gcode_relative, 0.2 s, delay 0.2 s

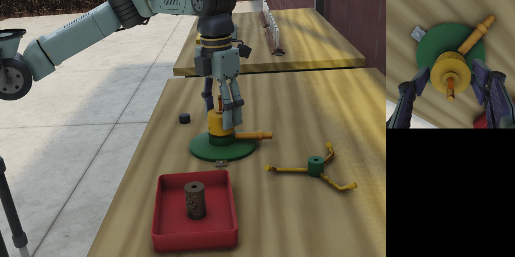R 654 -375 76, 0 0 -100, 26 -96 0, 66. Base. Camera 339 -1166 431, 28 87 -41, 94 -34 -8

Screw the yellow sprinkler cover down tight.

G91 G1 X0.5 Y-0.2 Z-0.3 A0.0 B0.0 C23.6 S66.3
